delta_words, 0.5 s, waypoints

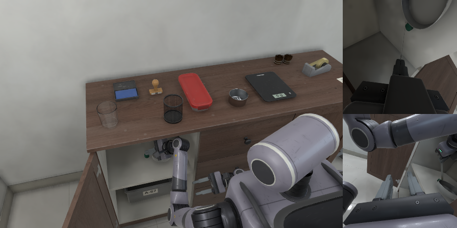R 117 1048 636, -97 10 -22, -24 -47 85, 40. L -113 988 797, -75 60 28, 23 64 -73, 0. Camera 1556, 0 68 74, 100 0 0

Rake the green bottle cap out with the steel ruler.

L right 21 down 1 near 72 tipaway 0 open 1
